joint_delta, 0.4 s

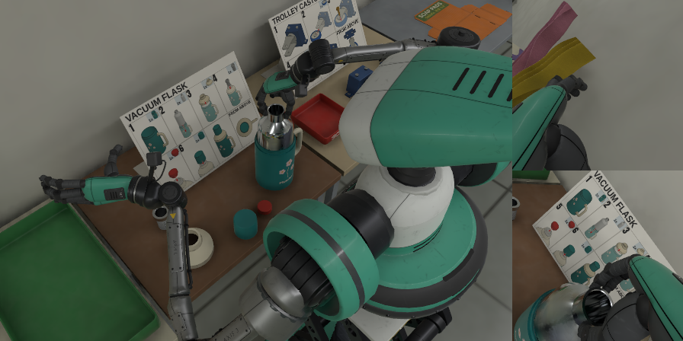R joints 83 58 -80 120 -114 64 -143, 460 -115 283, -1 0 -100, 87 49 -1, 41, tips 17 18 125, 24 73 126, 7 74 125, -10 43 56, -22 42 51. L joints 9 48 -12 124 -35 -71 153, 541 380 401, 100 1 -2, 0 -99 -14, 96, tips 15 36 106, 21 -130 107, 4 -130 108, -13 -131 105, -30 -123 86. Torso joints 354. Base. Camera -174 486 1130, 48 -40 -78, -65 -76 -2

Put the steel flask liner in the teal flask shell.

R445500469495427448519486t500522495i499489498m500489497r500500500l500500500 L499500501501500500501500t499500499r500501500l499498497 B500500500
